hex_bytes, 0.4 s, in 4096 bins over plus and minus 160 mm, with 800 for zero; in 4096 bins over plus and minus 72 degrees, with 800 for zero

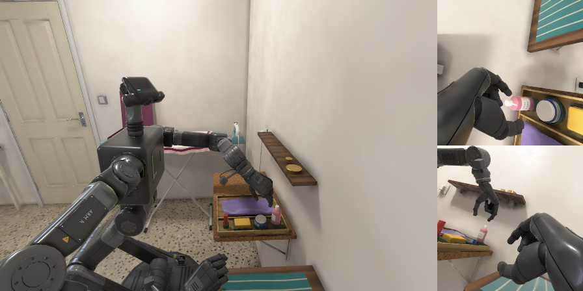R -7 564 424, 57 49 66, 49 -85 21, 21, tips 15 22 124, 15 72 125, 6 43 74, -10 40 66, -21 39 60. L 168 502 652, 25 93 25, -72 1 69, 29, tips 15 -17 125, 15 -79 125, 6 -43 74, -10 -40 66, -21 -39 60. Base. Camera 643, -1 36 93, 100 2 0

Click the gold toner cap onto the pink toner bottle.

800800800800800800C888008008008008008008008008008008008008008008006637DF3C88017A6802BAF8007DF7F48018327F9800800800800800800800800800800800800
